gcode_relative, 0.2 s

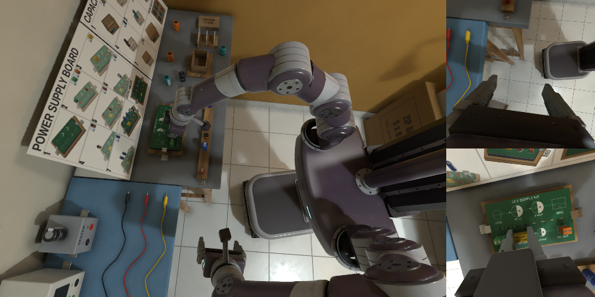R 583 -276 44, 32 -7 -95, -21 -98 0, 28. L 468 125 91, 3 -36 -93, -96 24 -13, 94. Base. Camera 489 63 772, -10 -32 -94, -99 13 6

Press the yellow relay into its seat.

T1 G91 G1 X-0.3 Y-0.2 Z0.2 A0.1 B0.0 C-0.1 S42.9
